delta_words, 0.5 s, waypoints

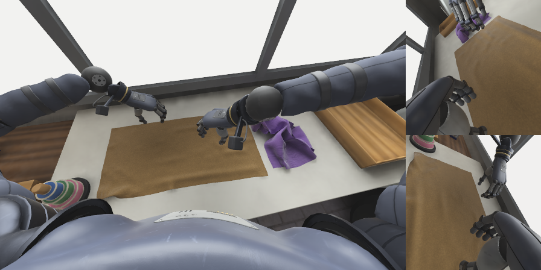R 32 405 242, 1 100 -1, -88 2 48, 54, tips 15 13 125, 21 81 125, 4 81 125, -13 82 122, -28 84 109. L -208 449 351, -1 100 0, -99 -1 -16, 54, tips 15 -12 124, 21 -81 125, 4 -81 126, -13 -82 122, -28 -84 109. Base. Head 3 58. Camera 535, 0 85 53, 100 0 0

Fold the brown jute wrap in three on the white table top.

R left 161 down 51 near 81 ccw 28t500500500i500500500m500500500r500500500l500500501 L down 16 close 1t500500500i500500500m500501500r500500500l500500500 B500500500
